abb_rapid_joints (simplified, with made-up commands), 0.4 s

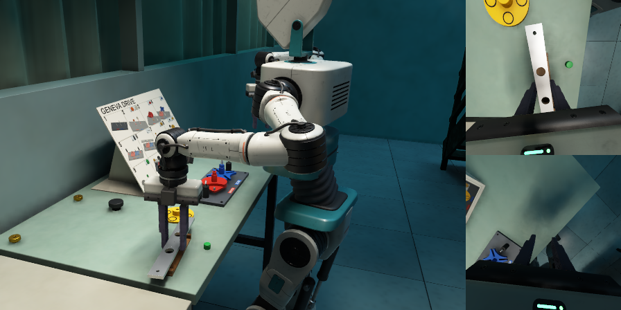R joints 112 60 -98 137 -74 90 -59, 299 -212 167, 0 0 -100, -71 -71 0, 42. L joints 98 132 -108 128 78 -84 -70, 158 516 31, 0 0 -100, -93 -38 0, 35. Torso joints 383. Base. Camera -387 1173 541, 48 -82 -31, -86 -51 3
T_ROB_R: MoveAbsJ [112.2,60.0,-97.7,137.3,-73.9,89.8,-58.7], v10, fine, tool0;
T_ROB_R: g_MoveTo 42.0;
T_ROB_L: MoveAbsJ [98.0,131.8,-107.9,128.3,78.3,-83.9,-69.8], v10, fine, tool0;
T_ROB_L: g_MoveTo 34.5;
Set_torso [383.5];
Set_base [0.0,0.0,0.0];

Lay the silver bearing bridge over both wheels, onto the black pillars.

T_ROB_R: MoveAbsJ [112.2,60.1,-97.7,137.3,-73.9,89.8,-58.8], v10, fine, tool0;
T_ROB_L: MoveAbsJ [100.8,118.9,-102.9,135.9,83.7,-91.1,-51.5], v300, fine, tool0;
T_ROB_L: g_MoveTo 24.7;
Set_base [-0.1,0.0,0.0];
